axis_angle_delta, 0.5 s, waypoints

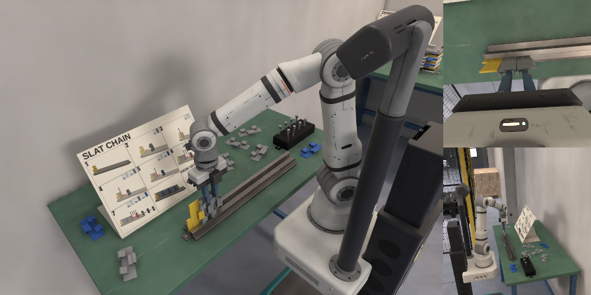R 297 335 121, -1 0 -100, 1 -100 0, 22. Base. Camera -250 730 782, 63 -52 -58, -67 -74 -6

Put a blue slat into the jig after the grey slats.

position: 0.0 0.0 2.9; rotation: 0.44 -0.41 0.80 1.3; gripper: 2.3
base: 0.0 0.0 0.0
